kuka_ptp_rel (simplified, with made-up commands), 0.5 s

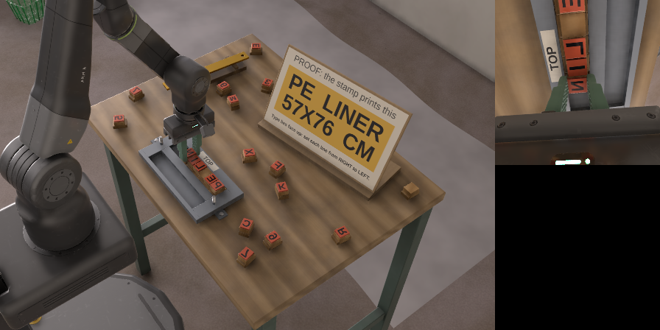R joints -12 34 114 2 35 100, 395 7 35, -7 0 -100, -100 0 7, 26. Torso joints 429. Base. Camera -72 -870 1114, 39 53 -75, 81 -59 0

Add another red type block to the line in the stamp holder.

PTP_REL {A1 -0.58, A2 -0.51, A3 3.05, A4 -1.25, A5 -6.17, A6 1.54}
GRIP(43.9)
